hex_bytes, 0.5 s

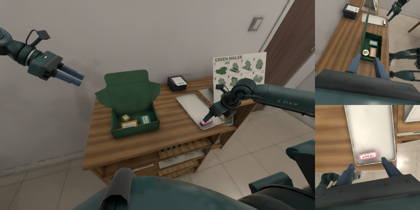R 279 421 376, -12 97 23, 91 1 42, 80. L -312 219 394, 69 70 19, 27 0 -96, 39. Base. Head -15 42. Camera 499, 0 67 74, 100 0 0

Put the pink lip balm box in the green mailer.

81A822AB67F380182E51C800800800800800800A48800800800800800
